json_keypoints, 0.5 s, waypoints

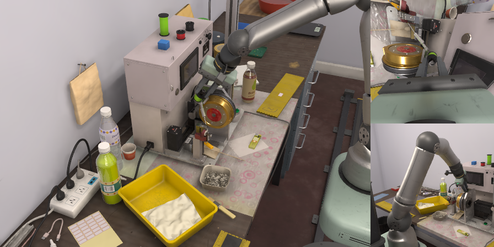R 582 2 230, 51 2 -86, 82 28 49, 24. Camera 156 1010 923, 35 -72 -60, -90 -43 -2
{"arm": {"points": [520.2, -0.1, 332.6, 563.6, -4.5, 218.6, 599.7, 7.9, 240.4]}}

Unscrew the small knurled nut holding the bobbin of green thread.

{"arm": {"points": [520.5, 0.1, 332.5, 568.1, 17.2, 221.5, 595.0, -13.9, 237.0]}}
